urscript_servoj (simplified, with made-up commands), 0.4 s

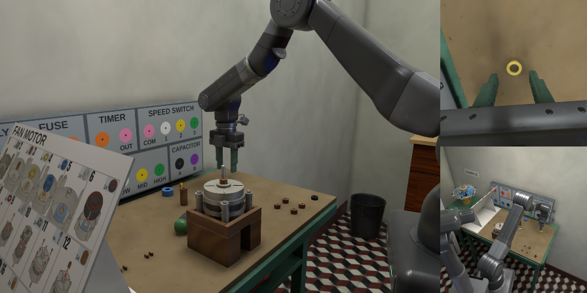R joints 20 61 59 0 60 -94, 637 -280 70, 0 0 -100, -96 27 0, 47. Torso joints 503. Base. Camera 243 608 381, 41 -88 -24, -91 -42 -1
servoj([0.3481, 1.0573, 1.0380, -0.0049, 1.0464, -1.6463])
rq_move(146)
set_torso([0.503])
set_base([0.000, 0.000, 0.0000])

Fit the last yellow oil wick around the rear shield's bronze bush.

servoj([0.3518, 1.1066, 1.0476, 0.0039, 0.9836, -1.6458])
